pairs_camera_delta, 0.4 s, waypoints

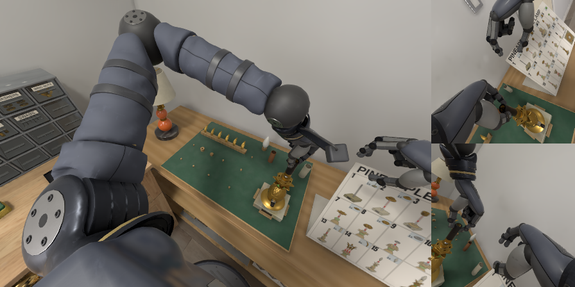R 358 50 350, -5 25 97, -9 -96 25, 39, tips 15 20 124, 24 74 125, 6 75 125, -10 40 66, -22 39 60. L 222 52 424, 0 70 72, -92 29 -28, 6, tips 15 -33 124, 16 -63 125, 7 -45 63, -10 -43 55, -22 -42 51. Base. Camera 612, 0 -70 -71

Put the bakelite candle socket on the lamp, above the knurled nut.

R: position x=+0 y=+0 z=+0 grip=+1 thumb thumb_x=-1 thumb_y=+1 thumb_z=+0 index index_x=+0 index_y=+1 index_z=+0 middle middle_x=+0 middle_y=+0 middle_z=+0 ring ring_x=+0 ring_y=+0 ring_z=+0 little little_x=+0 little_y=+0 little_z=+0 | L: position x=+0 y=+5 z=+5 grip=-6 thumb thumb_x=+1 thumb_y=-9 thumb_z=-3 index index_x=+1 index_y=+8 index_z=-2 middle middle_x=+0 middle_y=+0 middle_z=+0 ring ring_x=+0 ring_y=+0 ring_z=+0 little little_x=+1 little_y=+1 little_z=+0
